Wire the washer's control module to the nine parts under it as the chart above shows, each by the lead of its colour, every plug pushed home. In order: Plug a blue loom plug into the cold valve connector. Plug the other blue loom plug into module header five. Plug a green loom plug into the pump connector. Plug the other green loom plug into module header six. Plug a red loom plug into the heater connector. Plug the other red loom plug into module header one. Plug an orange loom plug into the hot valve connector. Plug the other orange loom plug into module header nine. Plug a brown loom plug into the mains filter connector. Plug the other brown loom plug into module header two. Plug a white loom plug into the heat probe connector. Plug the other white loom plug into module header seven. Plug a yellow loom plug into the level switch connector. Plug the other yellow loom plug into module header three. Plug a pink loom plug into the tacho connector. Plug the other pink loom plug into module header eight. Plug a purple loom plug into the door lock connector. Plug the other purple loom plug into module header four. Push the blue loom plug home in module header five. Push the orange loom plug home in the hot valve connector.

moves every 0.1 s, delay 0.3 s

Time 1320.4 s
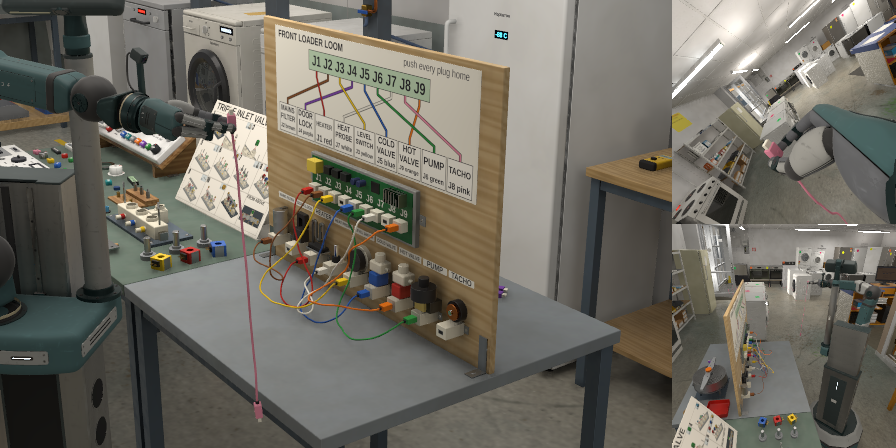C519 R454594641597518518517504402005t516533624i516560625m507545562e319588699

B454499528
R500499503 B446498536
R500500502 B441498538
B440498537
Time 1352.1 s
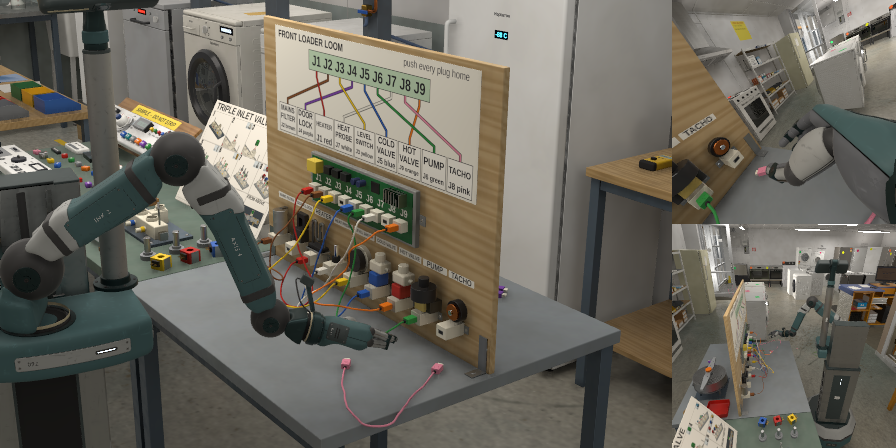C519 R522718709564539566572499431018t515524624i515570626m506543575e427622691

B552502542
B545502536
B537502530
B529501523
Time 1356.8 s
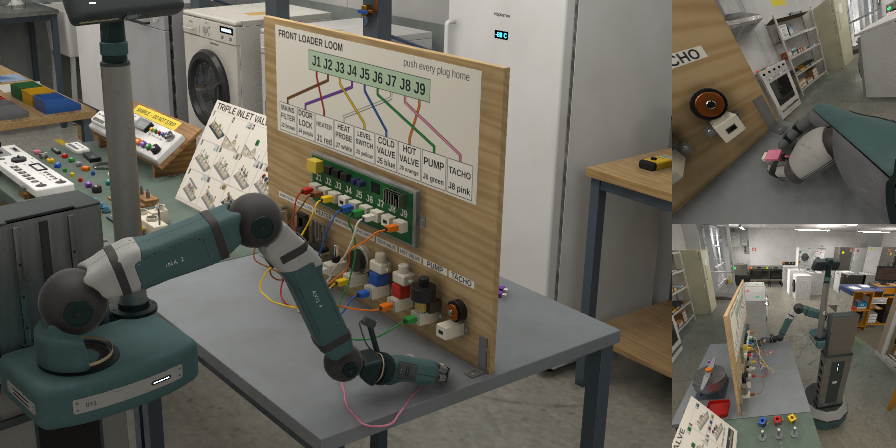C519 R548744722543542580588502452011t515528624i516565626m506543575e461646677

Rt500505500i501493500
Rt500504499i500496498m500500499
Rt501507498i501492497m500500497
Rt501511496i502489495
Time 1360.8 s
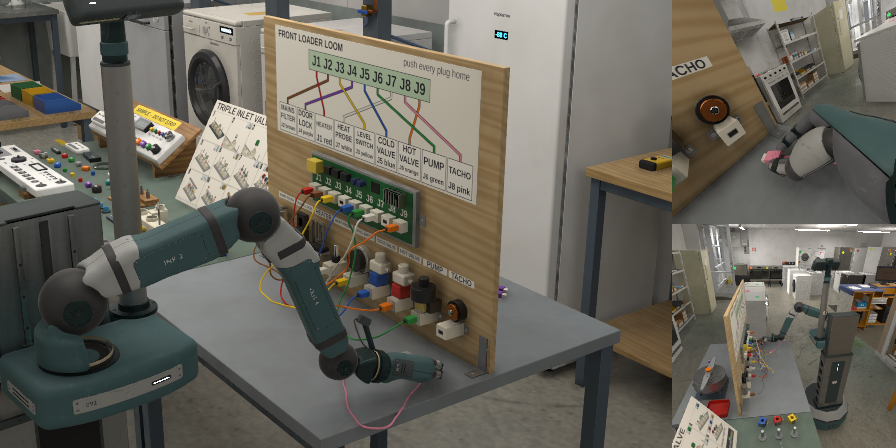C519 R546740719544542579588499452005t515531624i516558626m506544567e460642675

R480481489502501500500
R489489494
hold
R500500501
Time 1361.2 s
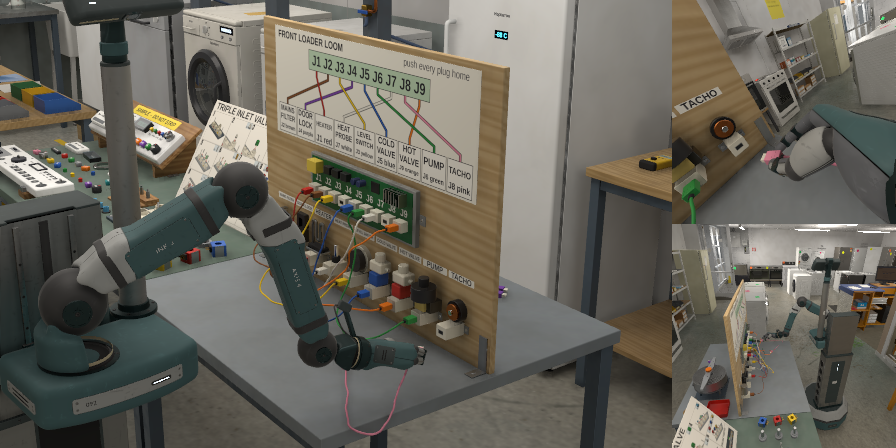C519 R536729712546540579587499450006t515531624i517558626m506545563e455629672

hold
hold
B495500497
B487500492
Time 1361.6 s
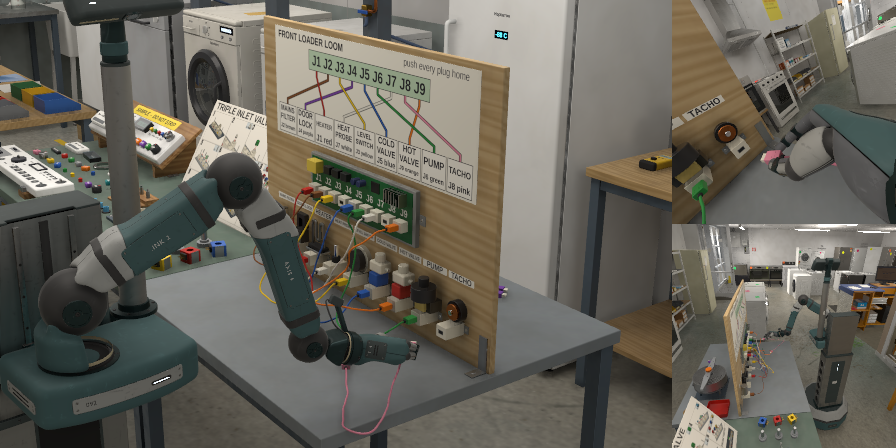C519 R533726711546540579587499450006t515531624i517558626m506545563e453626671

B478500486
B470500481
B462501476
R500500499t503517495 B454501470
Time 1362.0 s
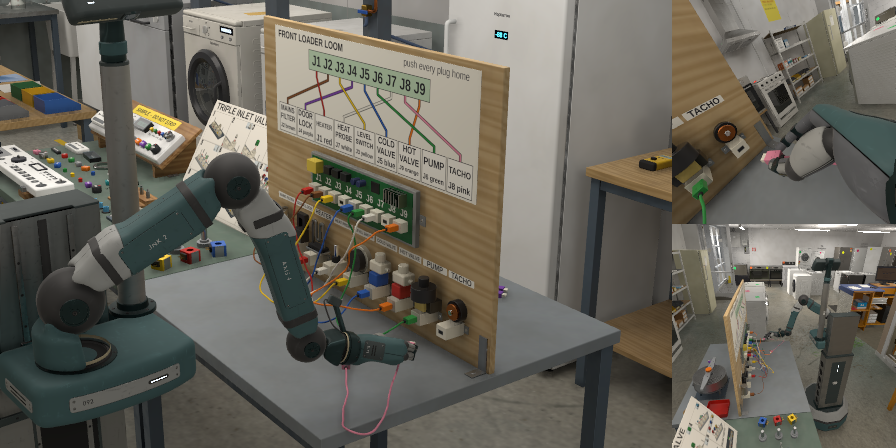C519 R532726711548540579586499448006t515531624i517558626m506545563e452626672

B448502467
B442502463
B438502461
B434502458
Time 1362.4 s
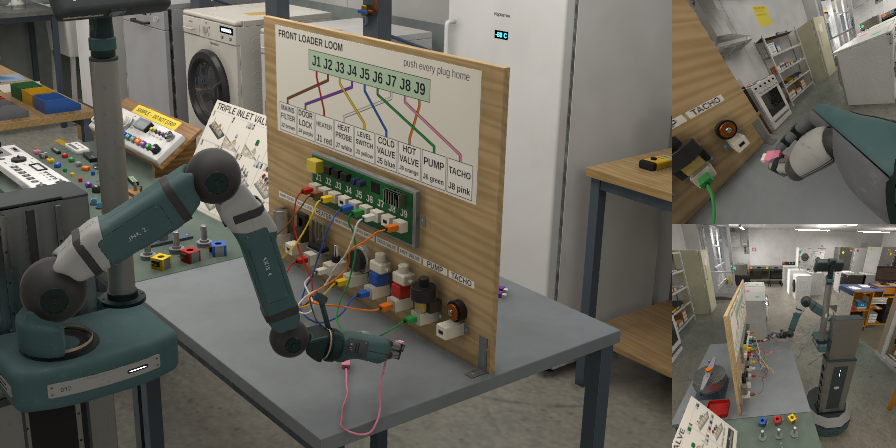C519 R525726712554540575581499442006t515531624i517558626m506545563e443626679

R499499500 B432503456
B430503455
R500500499500500500500 B430503456
B432503457
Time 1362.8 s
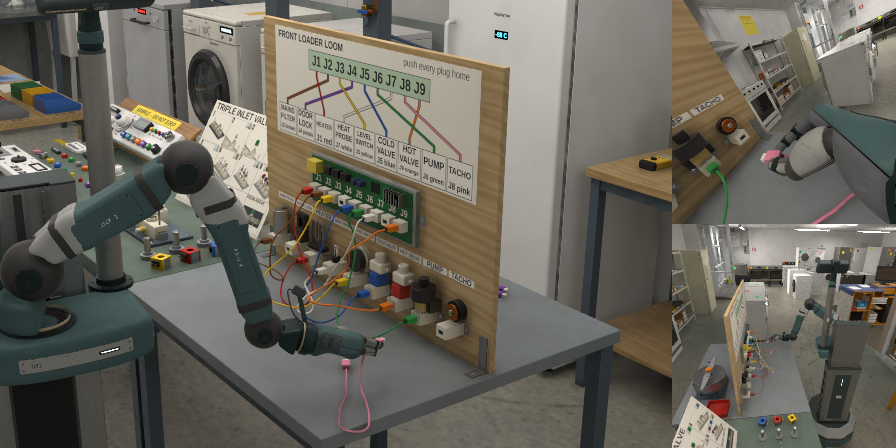C519 R515726716563540567573499432006t515531624i517558626m506545563e430626693

B434503458
B438502461
B443502464
B449502467
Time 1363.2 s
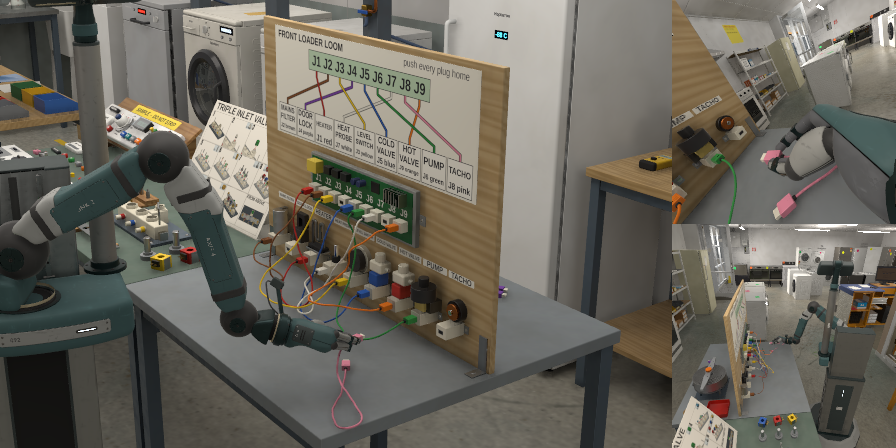C519 R504726721571540558563499423006t515531624i517558626m506545563e417626710

B455502471
B462501477
B471501483
R501500501 B480501487
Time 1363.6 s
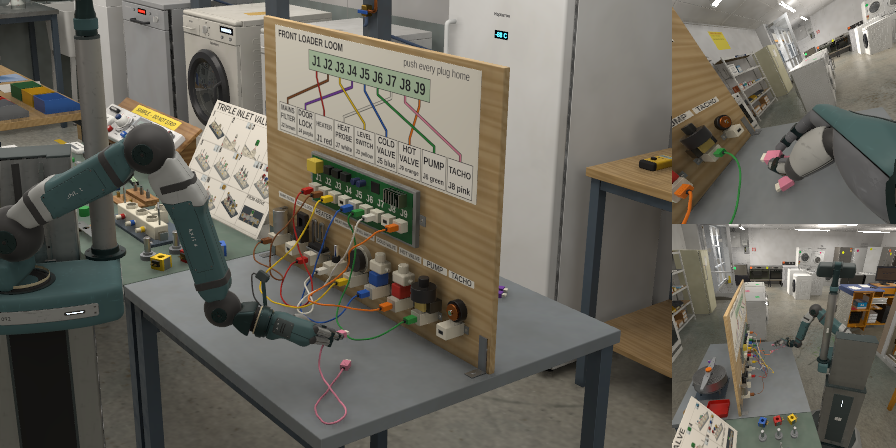C519 R496726726577540550555499416006t515531624i517558626m506545563e407626725

B488501492
R500500500t504517495
hold
hold
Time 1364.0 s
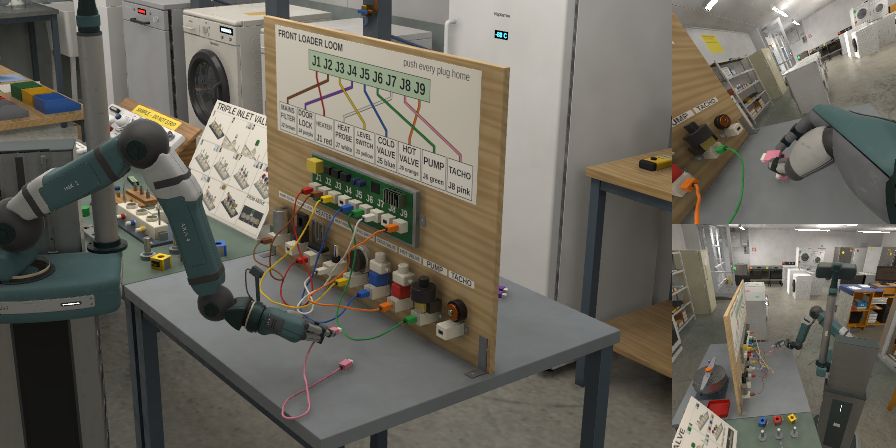C519 R492726730579540546551499414006t515531624i517558626m506545563e403626734

hold
hold
hold
R511500494500501499500 B500500500
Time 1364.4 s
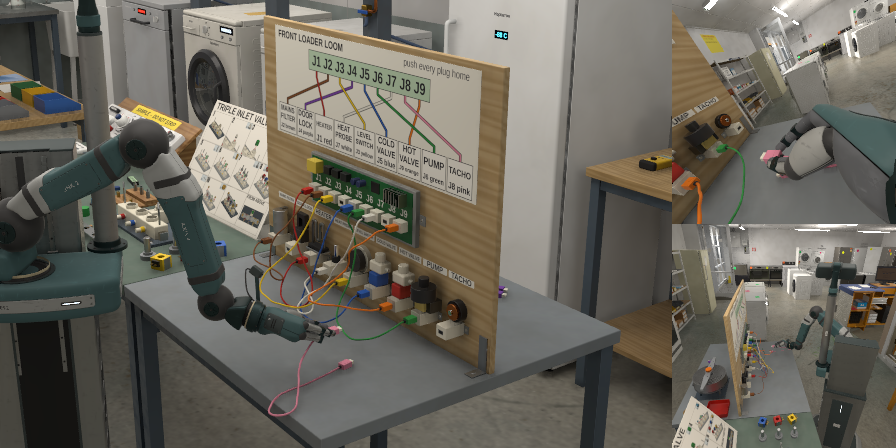C519 R492726730579540546551499414006t517531625i516559626m506545563e403626735

R522501489501502498500
R528502486502502498500t501517495
R530501484501502498500
R531500483501502498500
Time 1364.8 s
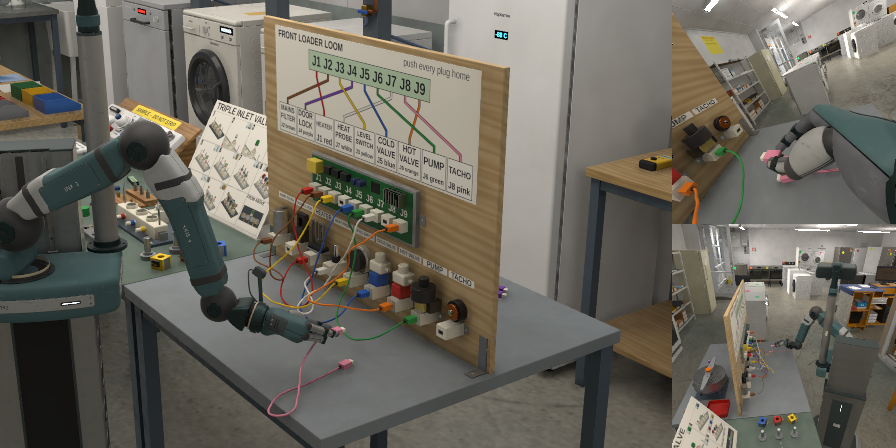C519 R495726729580539546550499413006t517531625i516559626m506545563e404627735

R531501483501502497500
R531502483501502497500
R531501483502502498500
R532501488501501498500
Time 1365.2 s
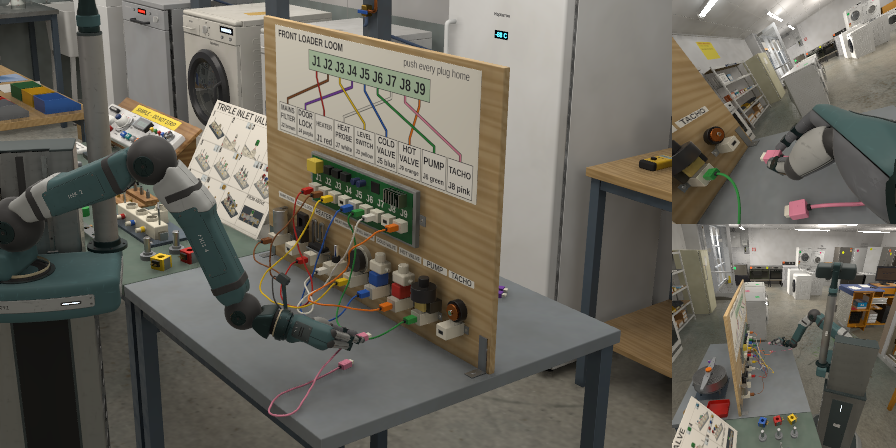C519 R509727722583535544547499412006t517531625i516559626m506545563e407634733

R532502495501500498500
R532503505501499499500
R530502513500497500500
R528501517500497500500
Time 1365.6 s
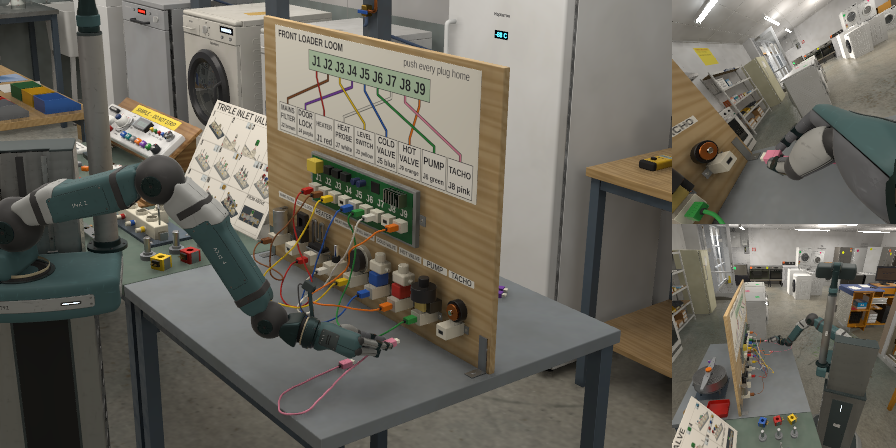C519 R521727717585532543545499411006t517531625i516559626m506545563e411643730

R526501517500497500500
R519501513500498500500t500516495
R512500508
R505499504
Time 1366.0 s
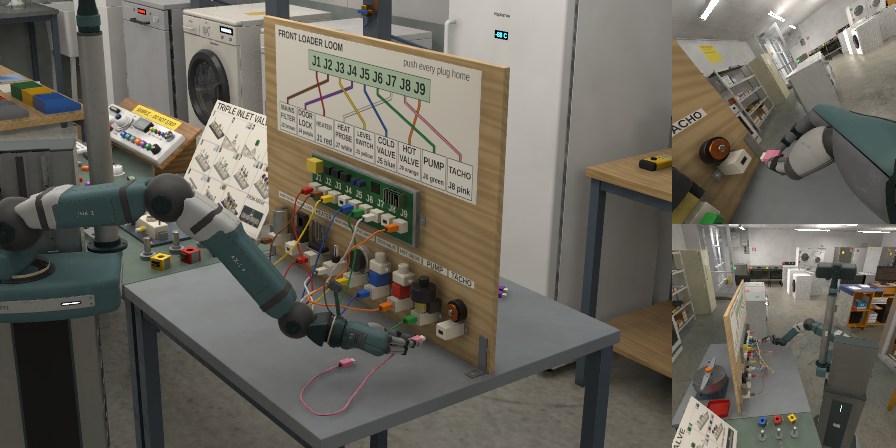C519 R536728723583531546549500413006t517531625i516559626m506545563e414654733

R501500501500500500500
hold
hold
hold
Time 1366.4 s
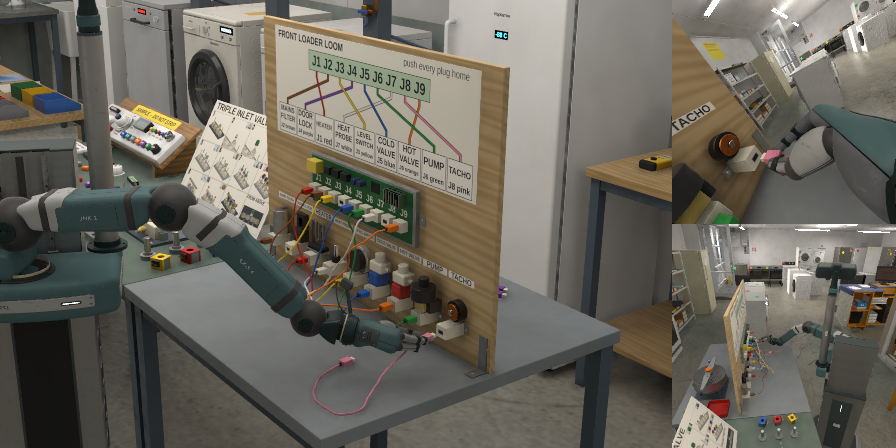C519 R541728726582531548550500414006t516531625i516559626m506545563e415659735

hold
hold
hold
hold
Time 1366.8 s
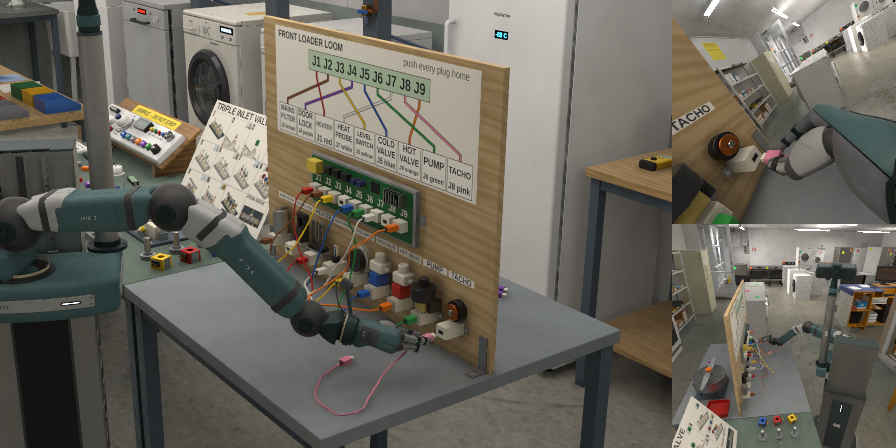C519 R541728725582531548550500414006t516531625i516559626m506545563e415659735

hold
hold
hold
R502499502502500500500
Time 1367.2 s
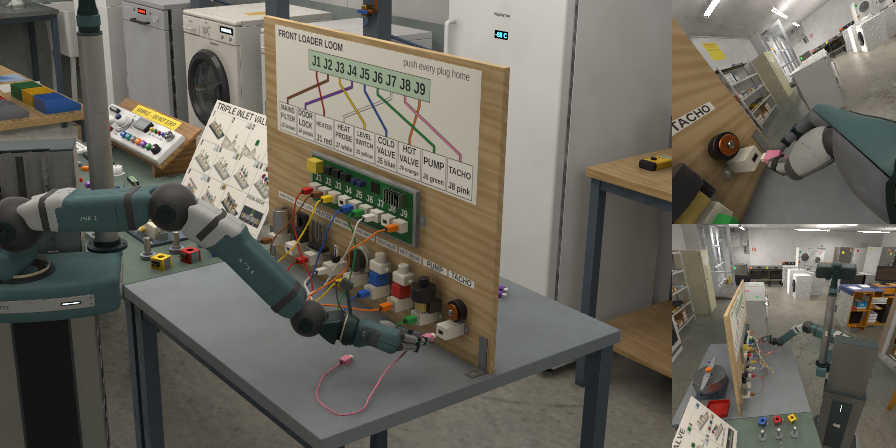C519 R541728725582531548550500414006t516531625i516559626m506545563e415659735

R505499504504500501500
R507499505
R507500504
R506500503
R504500503501500499500
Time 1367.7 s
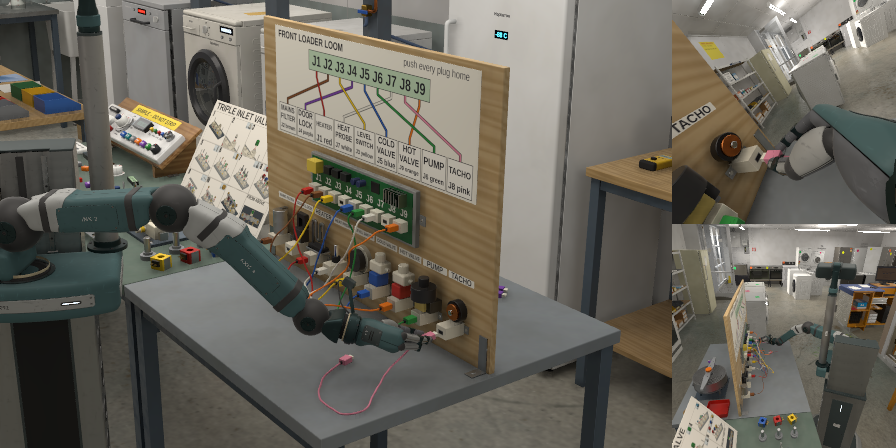C519 R543728727582530549550503414006t516531625i516559626m506545563e416660735

R503498502503501496500
R502497502506501493500
R502499502507501491500
R502500501507501491500
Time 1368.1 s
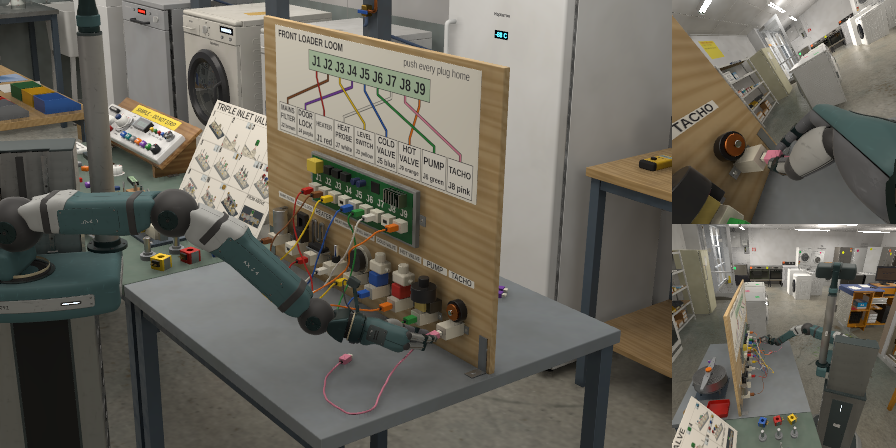C519 R545728728582528549550504414005t516532625i516559626m506545563e416662736

R502500501505501494500
Rt502517495i502482493
R501499501
hold
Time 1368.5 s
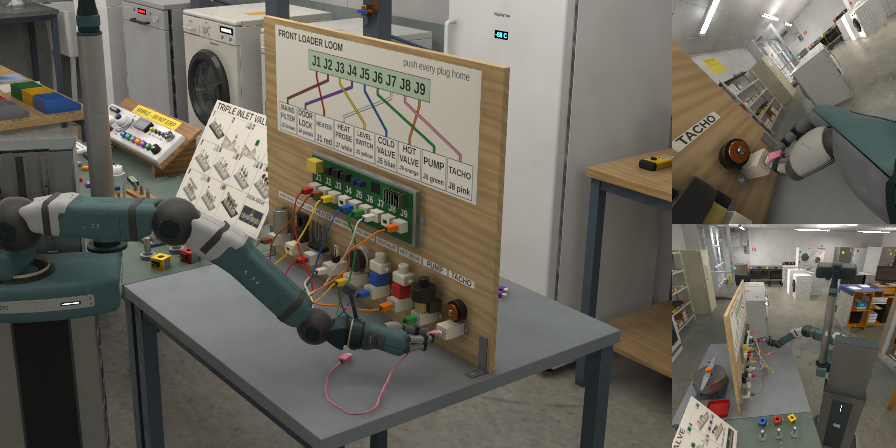C519 R545727728586514550549506413005t514532624i516559626m506545563e416667736

hold
hold
hold
hold
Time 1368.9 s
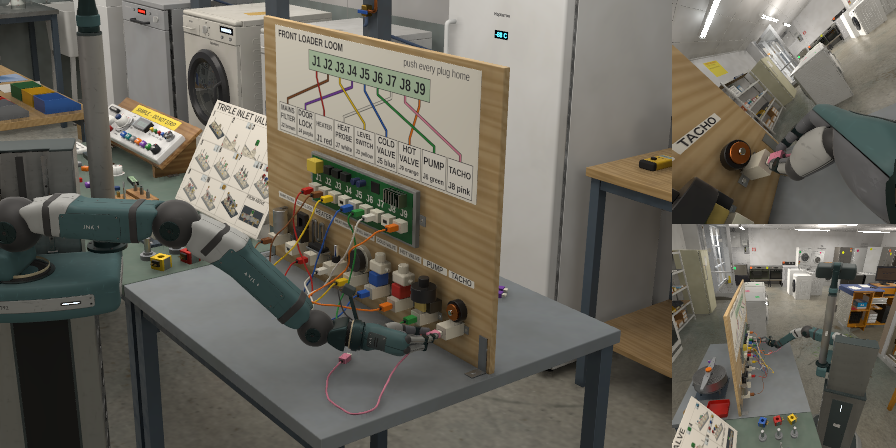C519 R545727728586512550549506413005t514531625i516558626m506545563e417668736

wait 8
R501500501501500500500t503518494i503481493
R501500501501500501500t503519494
R500499501502500502500
R501499501
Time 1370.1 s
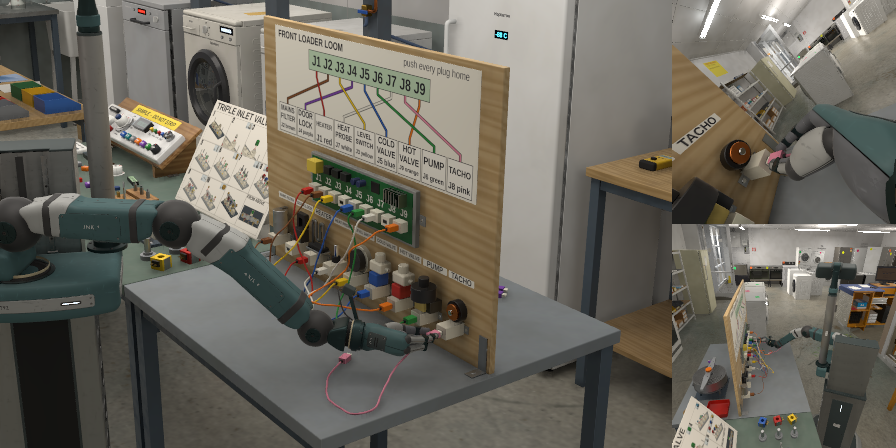C519 R546727728586512550549506413005t514531625i516558626m506545563e417668736

R502500501501500501500
R502500502
hold
hold
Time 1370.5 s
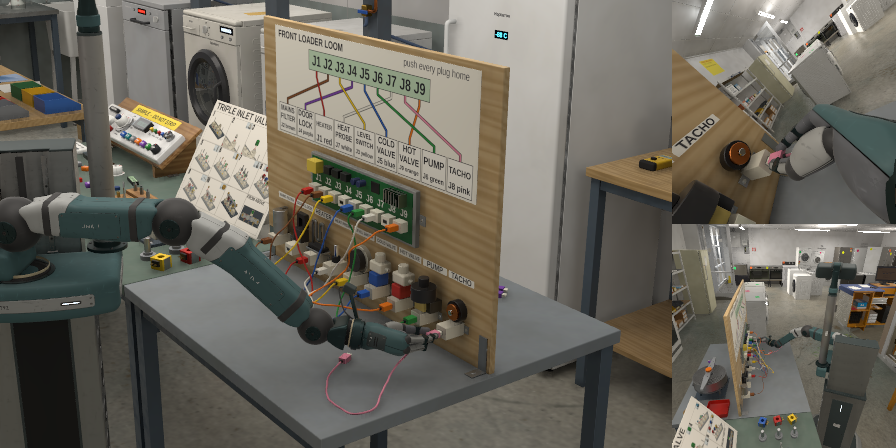C519 R546727728586513550549509413005t514532624i516558626m506545563e416667736

hold
R501499501t504520493i504480492
R500499501
R500499501501500500500
hold
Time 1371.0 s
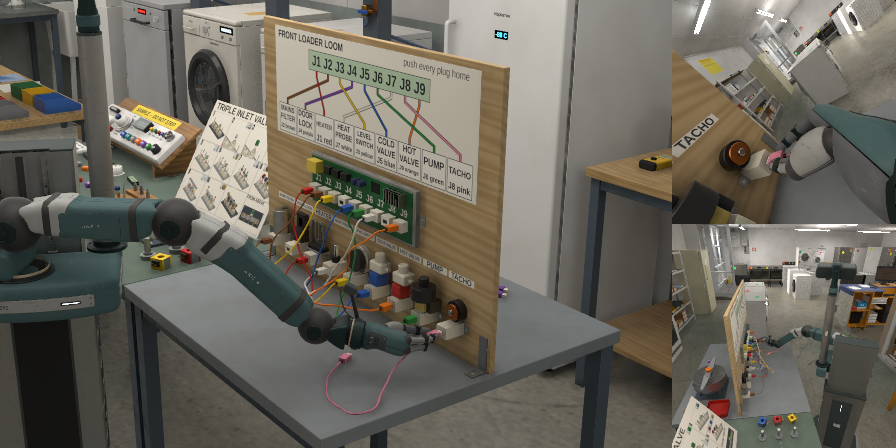C519 R546727728586513550549510413005t513532624i516558626m506545563e417667736

R501498501
hold
R502499502
hold
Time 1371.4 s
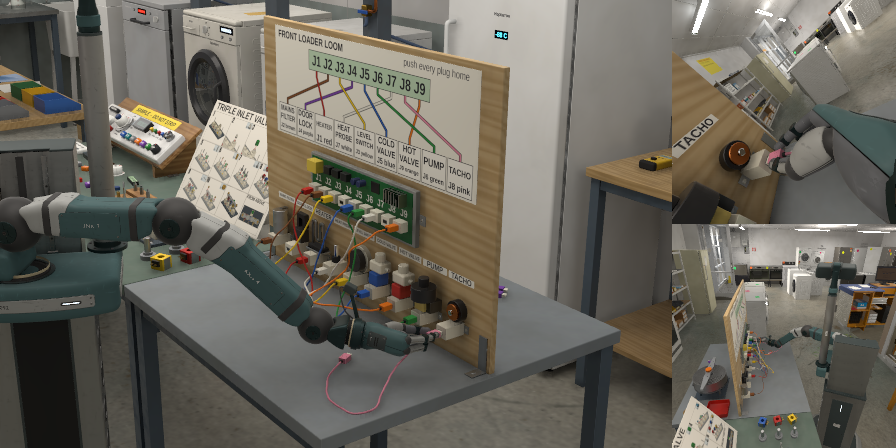C519 R546727728586513550549511413005t514532624i519559626m506545563e416667736

hold
R501499501
hold
R501500501
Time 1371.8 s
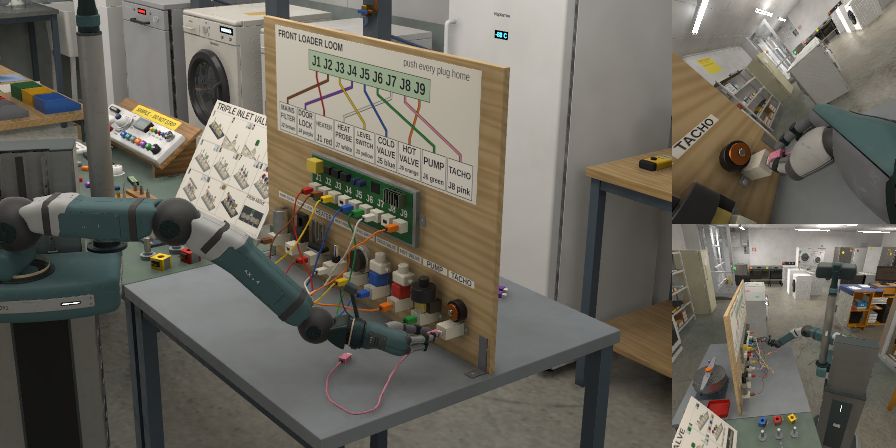C519 R546727728586513550549511413005t514532624i519559626m506545563e416667736

hold
hold
R502499502
hold
hold
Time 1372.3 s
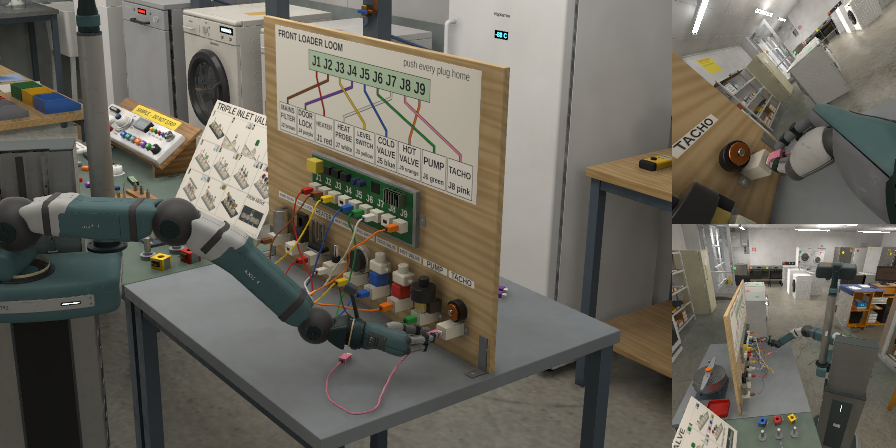C519 R546727728586513550549511413005t514532624i519559626m506545563e416667736

R501500502t503517495i500481493
R501500501t502516495i499483493
R500500501i500483494
R500500501t502515496i501484494
hold
Rt503514496
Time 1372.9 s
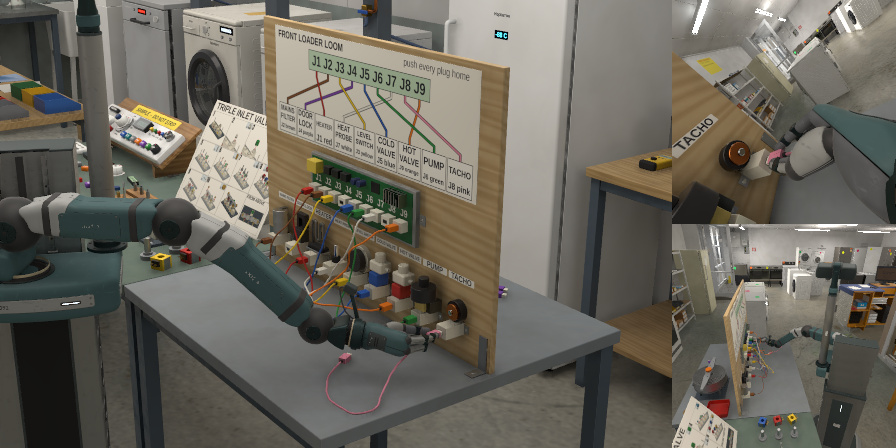C519 R546727728586513550549511413005t514532624i517559626m506545563e416667736

Ri503485495
hold
hold
Rt503518494i503481493
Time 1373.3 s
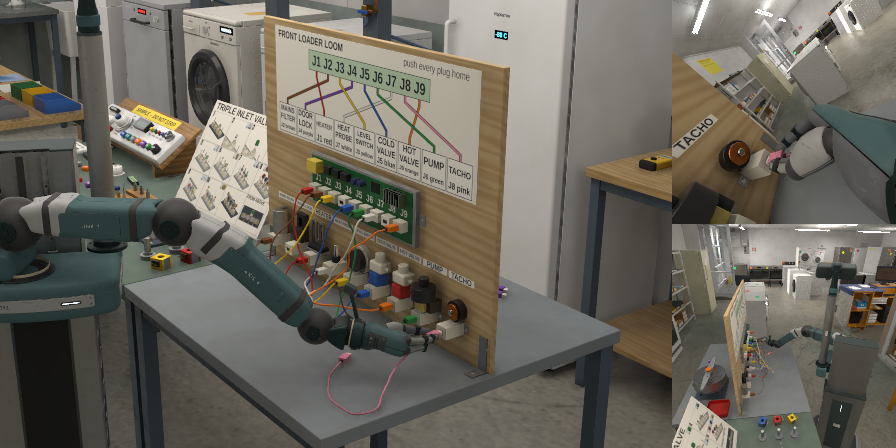C519 R546727728586513550549511413006t513531625i516559626m506545563e417667736

R502499502t503519494
Ri502480492
R502499502t503519494
hold
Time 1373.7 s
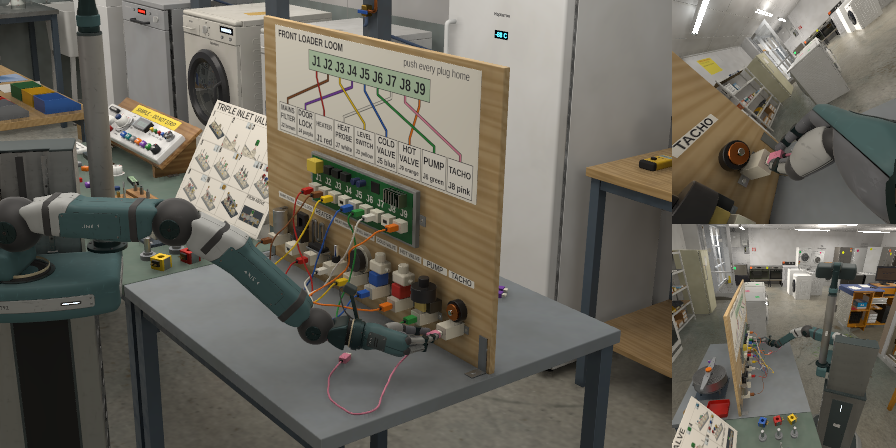C519 R546727728586513550549511413005t514532624i517559626m506545563e417667736

R502500502
hold
hold
hold
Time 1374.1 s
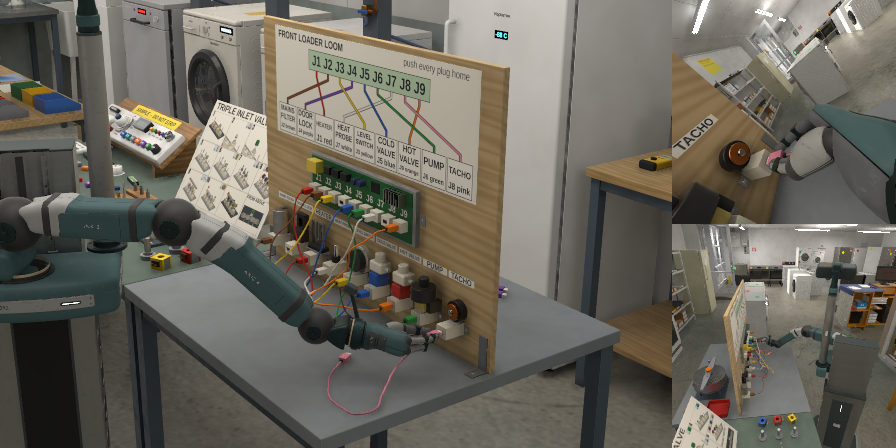C519 R546727728586513550549511413005t513532624i516558626m506545563e417668736

Rt504522493i504478491
R503500503t504522492i504477490
Rt504523492
hold
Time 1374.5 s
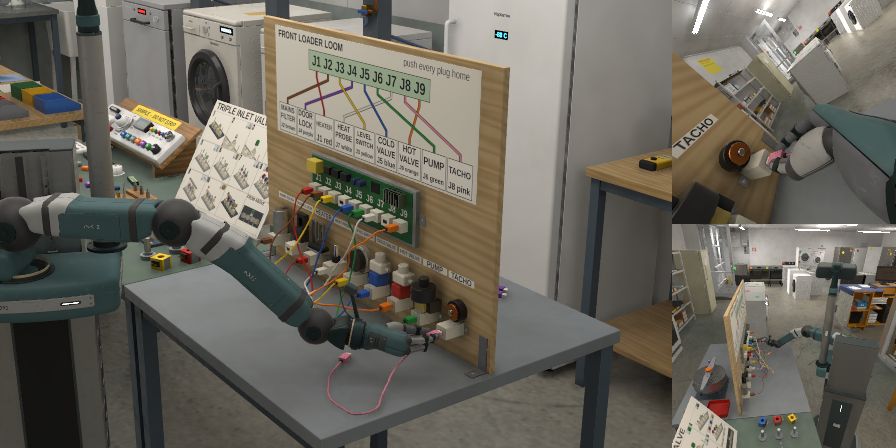C519 R546727728586513550549511413005t513532624i516558626m506545563e417668736

hold
R503500503t504526490i505474488
R504500503t504527490i505473488
R504500504i505473487
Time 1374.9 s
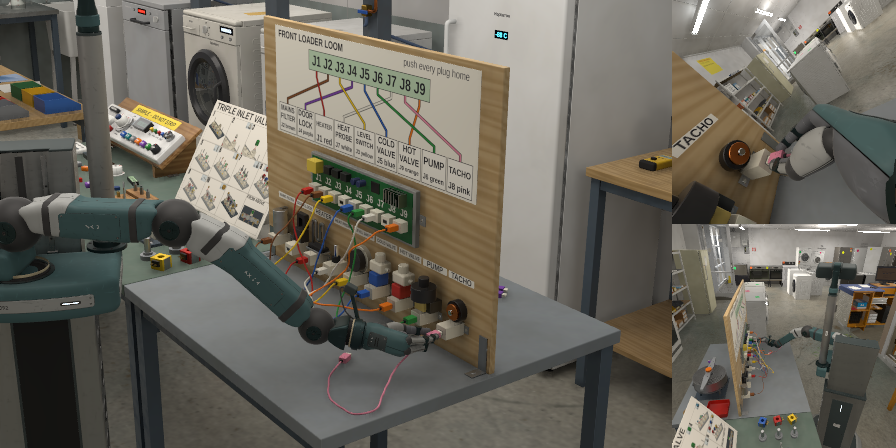C519 R546727728586513550549511413005t513532624i516558626m506545563e417668736

R504500504t505527489
hold
hold
hold
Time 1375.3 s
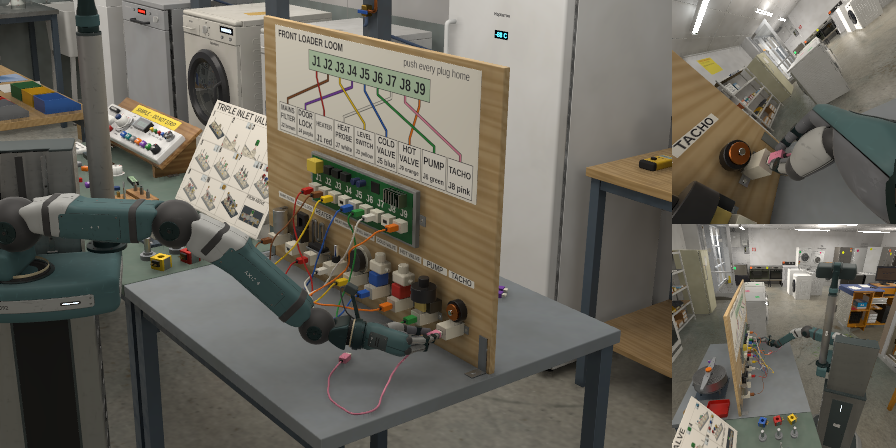C519 R546727728586513550549511413005t513532624i517558626m506545563e417668736

R504501504t505530488i505469485
R505501504500500500500t505532486i505467483
R505501505t506532486i506467483
R505501505501499501500
hold
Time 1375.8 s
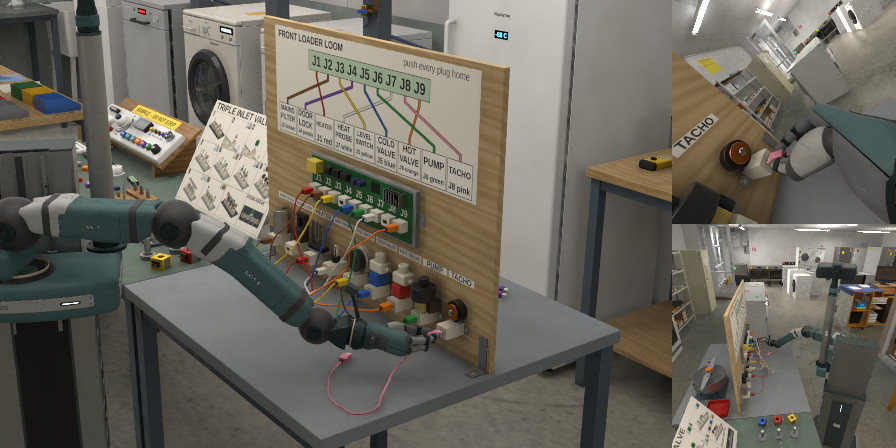C519 R546727728586513550549511413004t513532624i517558626m506545563e417669736

hold
hold
R506501505t507537482i508463479
R507501506t507539481i508462477
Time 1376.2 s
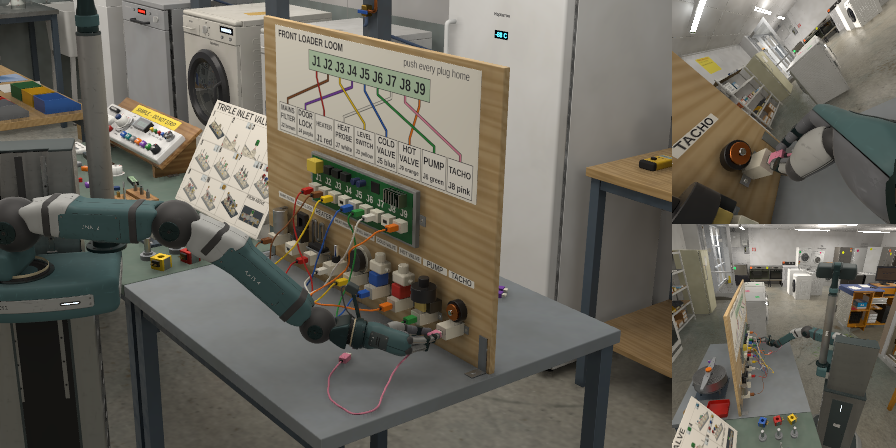C519 R546727729586513550549512414004t513533624i516558626m506545563e417669736

R507502506i508461477
R507502506
hold
Ri508461477
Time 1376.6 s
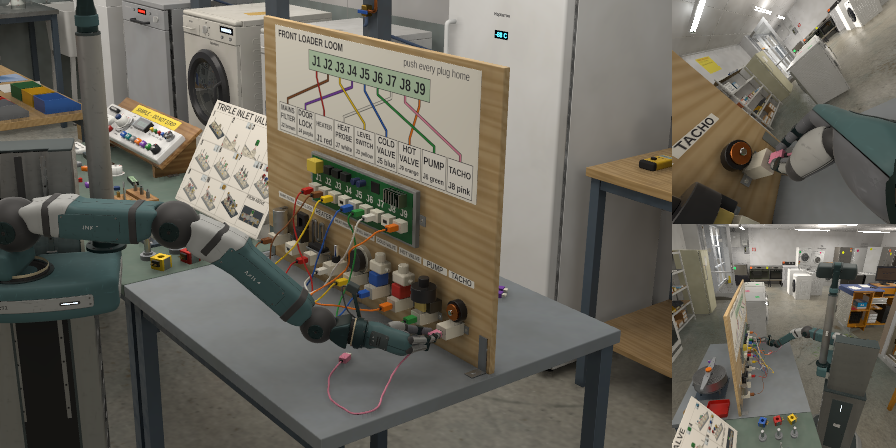C519 R547727729585512550549512414004t512533624i516558626m506545563e417669736

hold
hold
R506502505t508540479i509460475
hold
R506503506
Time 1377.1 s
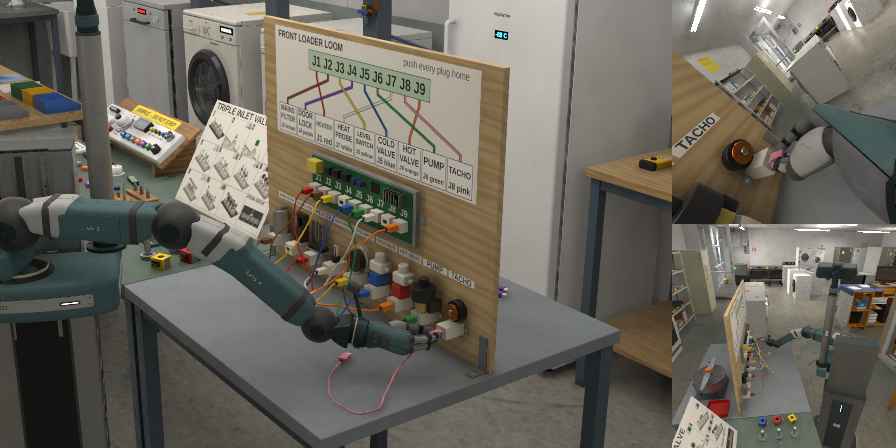C519 R547727729585512550549512414004t513533624i516558626m506545563e417670737

R507503506
hold
hold
hold
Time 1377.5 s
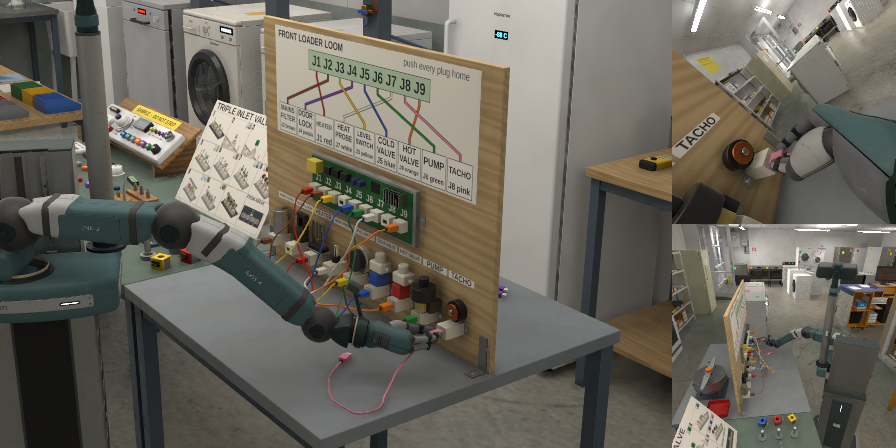C519 R547727729585512550549512414004t513533624i516558626m506545563e417670737

hold
hold
R507503506t508543476i509457472
R508503506t509545474i510456470
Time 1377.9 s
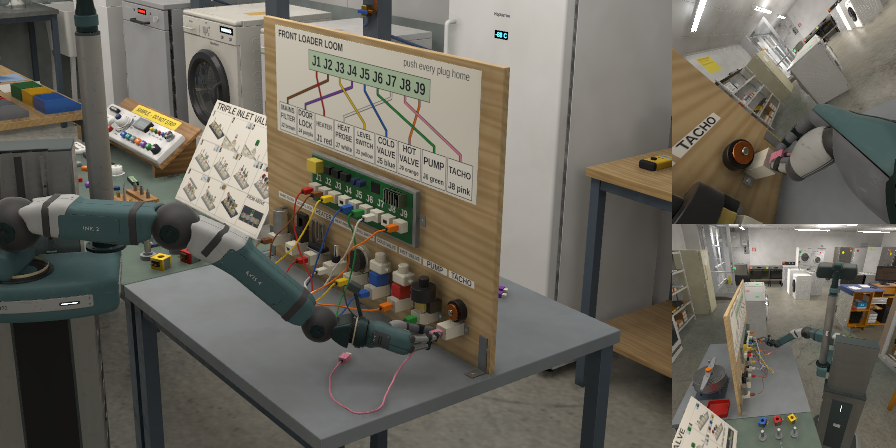C519 R547727729585512550549512414004t513533624i516558626m506545563e417670737

R508503506i510455470
R508502506t509545474
hold
R509503506
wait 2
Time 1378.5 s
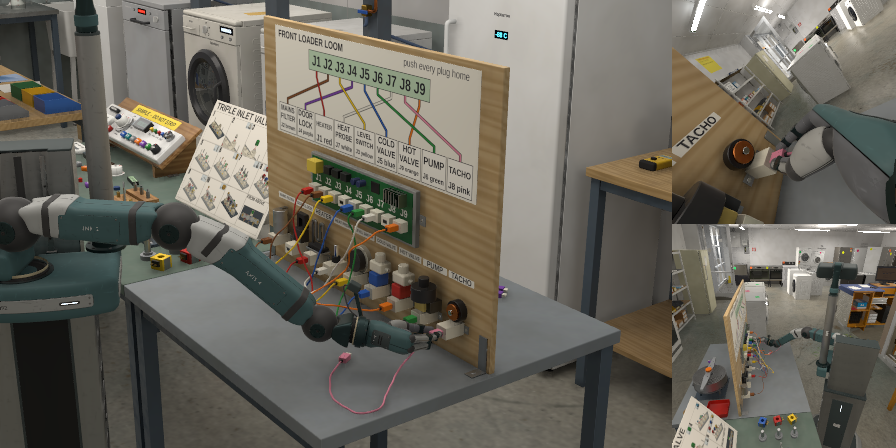C519 R548727730585513551549512414003t513533624i516559626m506545563e417670737

R505502504t508543477i509456472
R503502502t507537482i508462478
R501503501t506530487i506467484
R499503501t506528489i506470486
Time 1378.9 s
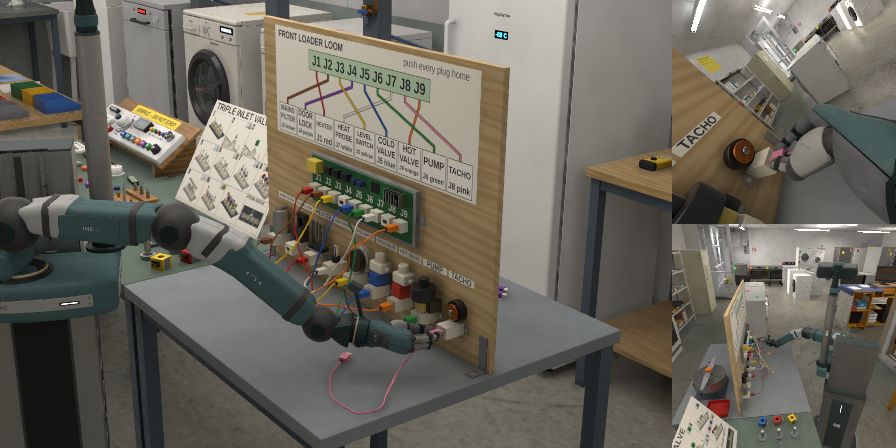C519 R548727730585512551549512414003t513534624i516559626m506545563e417671737

Rt505521493i504478491m500500502
Rt503506498i501493497m500499504
R499502501500500500500t503496500i500505499m500498510
Rt502495500i499507499m500499506
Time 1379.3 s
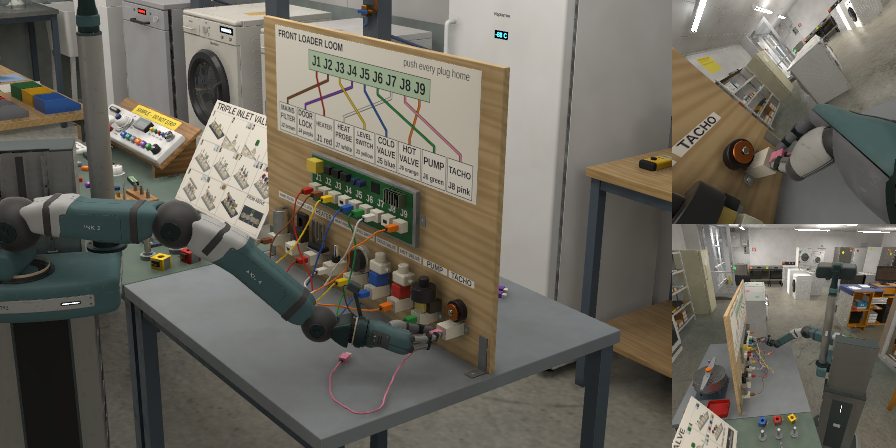C519 R547727730585512550549512414004t513533624i516559626m506545563e417669737

Rt502495500i499506499m500500505
Rm500500505
Rt500499500i500501500m500500505
R501500501m499500506
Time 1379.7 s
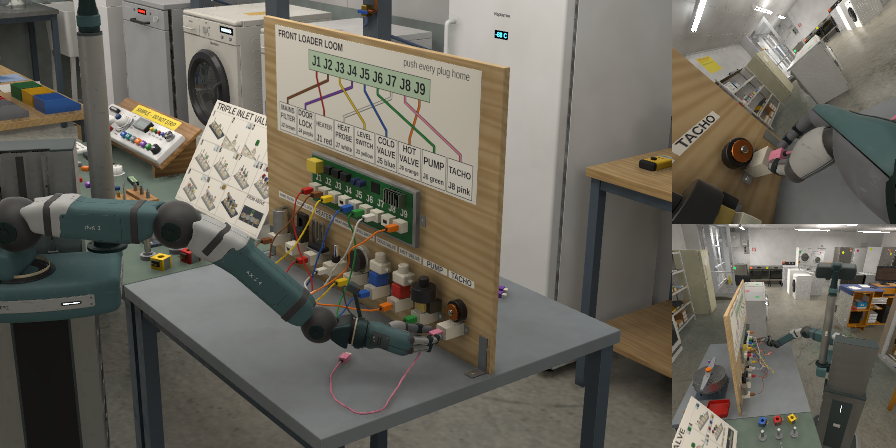C519 R547728730585513550549512414008t515530624i516563625m506543570e417669737

Rm499501505
hold
Ri500499500m500501502
hold
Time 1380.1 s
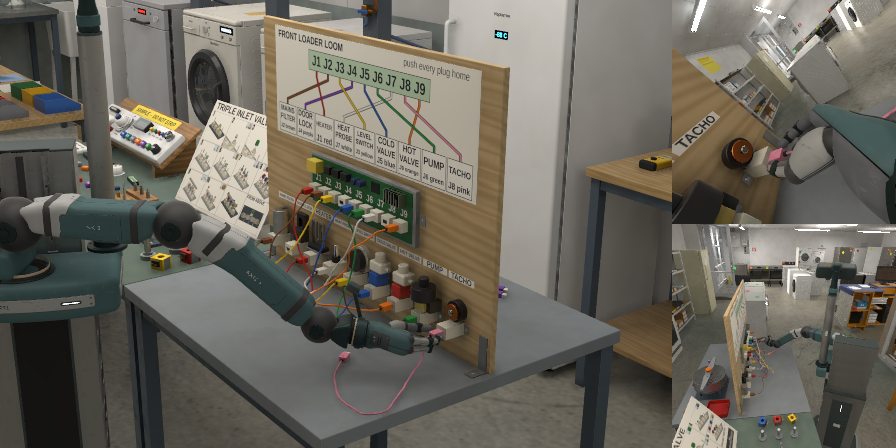C519 R547728730585513550549512414012t515527624i515567625m506543576e417669737

R499500500m500500501
R495500498m500500501
R491499495500501500500t500496500i500504500m500500499
R489498493
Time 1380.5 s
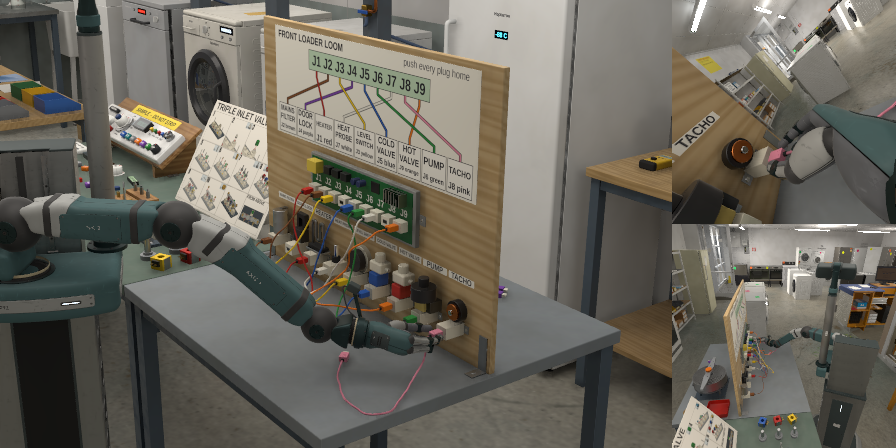C519 R547727730585513550549512414012t515527624i515566625m506543577e417669737

R489498493500501500500m500500497
R493499496
hold
hold
